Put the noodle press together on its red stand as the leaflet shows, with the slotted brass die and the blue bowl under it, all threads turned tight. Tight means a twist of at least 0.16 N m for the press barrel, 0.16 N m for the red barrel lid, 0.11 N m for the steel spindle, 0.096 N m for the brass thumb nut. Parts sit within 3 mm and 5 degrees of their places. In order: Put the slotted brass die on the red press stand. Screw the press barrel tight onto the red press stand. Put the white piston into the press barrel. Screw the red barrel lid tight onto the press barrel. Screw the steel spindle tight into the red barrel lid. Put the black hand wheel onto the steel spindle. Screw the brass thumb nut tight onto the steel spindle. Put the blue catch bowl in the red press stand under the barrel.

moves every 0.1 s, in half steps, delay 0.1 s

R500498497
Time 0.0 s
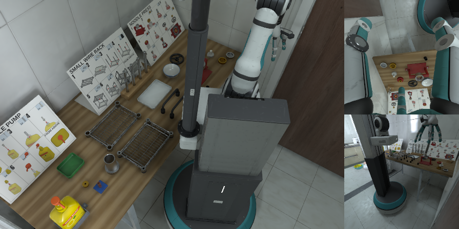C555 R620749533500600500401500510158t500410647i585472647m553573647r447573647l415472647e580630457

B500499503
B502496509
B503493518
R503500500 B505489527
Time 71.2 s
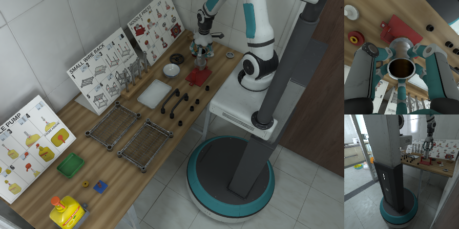C555 R543784559500600500415500447046t500468646i530490646m518525646r482525646l470491646e571637508

R504498498499604502500
R503498497499604502500
R503496497500604500500
R503498497500604500500
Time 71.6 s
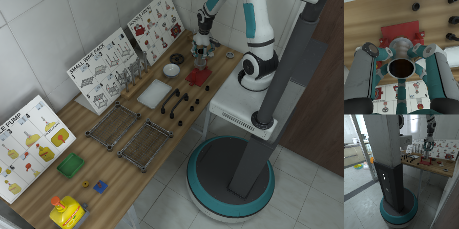C555 R543784559500600500403500523046t500468646i530490646m518525646r482525646l470491646e572637508

R503498497500604500500
R503496497499604502500
R503496497499604502500i487504495r508487494l516503494
R503498497500604500500
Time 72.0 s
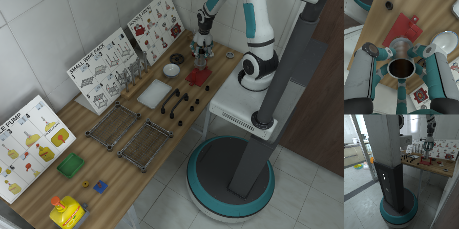C555 R543784559500600500447499585046t500469646i530491646m518525646r482525646l470491646e572637508

R503498497500602500500
R503496497500602500500
R503496497499604502500
R501498496499604502500
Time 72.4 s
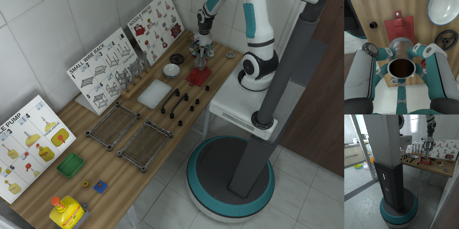C555 R543784559500600500522500598046t500469646i530490646m518525646r482525646l471490646e571637508

R501498496500604500500
R501496496500604500500
R500496497500604500500
R501498498500604500500
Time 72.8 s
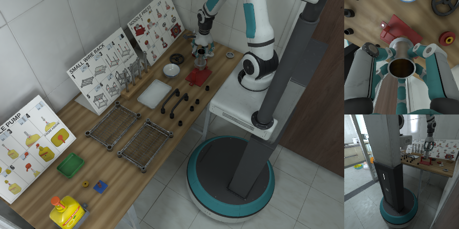C555 R544784559500600500584500554046t500468646i530490646m519525646r482525646l471490646e571637508

R501496498500604500500
R500496497500604500500
R501498498500604500500
R501496498500604500500
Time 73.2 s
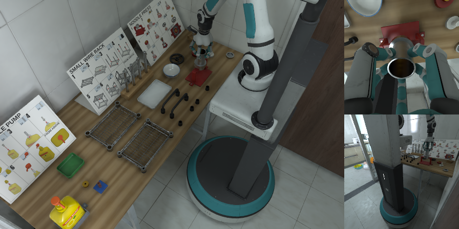C555 R544784559500600500598500478046t500468646i530490646m519525646r482525646l471490646e571637509

R501496498500604500500
R501496498502584501500
R501496498502542501500
R501496498500512500500
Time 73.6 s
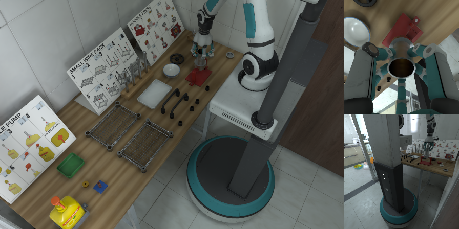C555 R543784559500600500563501423046t500468646i530490646m518525646r482525646l471490646e571637508

hold
hold
Rt500505498i492503497m494493497r504493497l509502497
R501496498500498500500t500501500i499500500m499499500r500499500l501500500
Rt500499500i501500500m500501500r500501500l499500500
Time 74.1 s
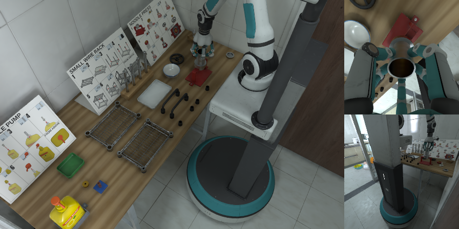C555 R543784559500600500562500422047t500468646i530490646m519525646r482525646l470490647e571637508

R501498498500498500500m501500500r500501500
R501498498500494500500t500499499i500500499m501500499r500500499l500500499
R501498498500486500500t500499500i501499500m501501500r499501500l499500500
R503498500500466500500t500497500i502499500m501502500r498502500l497499500
